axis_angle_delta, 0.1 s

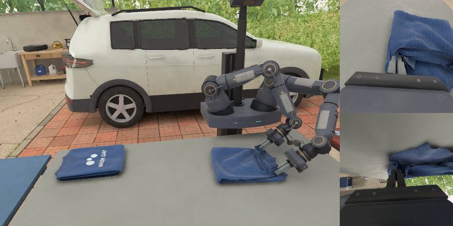R 340 5 40, 3 -79 -61, 100 1 3, 4. L 555 -8 40, -8 -80 -60, -100 7 4, 4. Base. Camera 1459 -561 747, -92 6 -38, 9 99 -5

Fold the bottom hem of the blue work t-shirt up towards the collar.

right position: 0.0 -0.4 0.5; gripper: 0.0
left position: 0.0 -0.3 0.5; gripper: 0.0
base: 0.0 0.0 0.0
